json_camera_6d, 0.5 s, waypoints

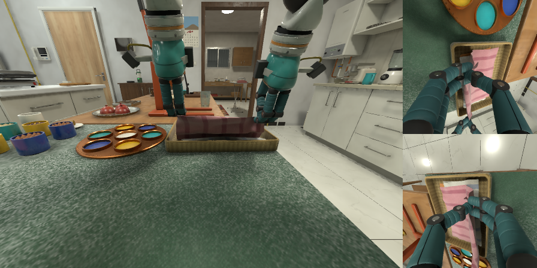R 154 -44 349, 1 71 70, 1 70 -71, 0, tips 0 -3 142, 12 5 144, -12 6 144. L -55 -56 329, 1 72 69, 0 -69 72, 0, tips 0 -2 140, 12 -3 145, -12 2 142. Base. Head 0 22. Camera 180, 0 -93 -38
{"right": {"position": [0.154, -0.044, 0.349], "rotation": [1.000, -0.010, 0.000, 0.007, 0.701, -0.713], "gripper": 0.000, "thumb": [0.000, -0.003, 0.142], "index": [0.012, 0.005, 0.144], "middle": [-0.012, 0.006, 0.144]}, "left": {"position": [-0.055, -0.056, 0.329], "rotation": [-1.000, 0.008, 0.009, 0.001, -0.692, 0.722], "gripper": 0.000, "thumb": [0.000, -0.002, 0.140], "index": [0.012, -0.003, 0.145], "middle": [-0.012, 0.002, 0.142]}, "base": [0.000, 0.000, 0.000], "head": [-0.002, 0.385]}

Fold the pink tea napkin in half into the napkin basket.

{"right": {"position": [0.154, -0.038, 0.349], "rotation": [1.000, -0.010, 0.000, 0.007, 0.712, -0.702], "gripper": 0.000, "thumb": [0.000, 0.020, 0.125], "index": [0.012, -0.014, 0.134], "middle": [-0.012, -0.015, 0.133]}, "left": {"position": [-0.056, -0.051, 0.329], "rotation": [-1.000, 0.008, 0.009, 0.001, -0.702, 0.712], "gripper": 0.000, "thumb": [0.000, -0.022, 0.126], "index": [0.012, 0.018, 0.132], "middle": [-0.012, 0.018, 0.133]}, "base": [0.000, 0.000, 0.000], "head": [0.000, 0.383]}
